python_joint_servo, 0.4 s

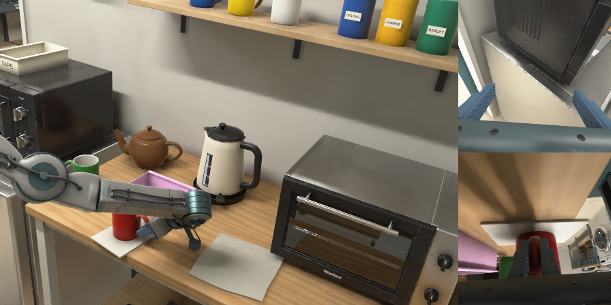R joints 35 43 27 72 -106 -129, 516 -594 893, -1 74 -67, -100 0 1, 14. L joints 16 48 62 -73 72 -81, 617 545 991, 56 -68 -47, -75 -66 4, 110. Torso joints 880. Camera -280 -1211 1649, 80 39 -45, 48 -87 10
right.servo_j([0.613, 0.757, 0.469, 1.258, -1.853, -2.258])
right.gripper.move(0.014)
left.servo_j([0.285, 0.843, 1.080, -1.272, 1.249, -1.410])
left.gripper.move(0.110)
torso.move(0.880)

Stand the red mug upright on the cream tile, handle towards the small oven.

right.servo_j([0.610, 0.760, 0.470, 1.267, -1.852, -2.251])
right.gripper.move(0.055)
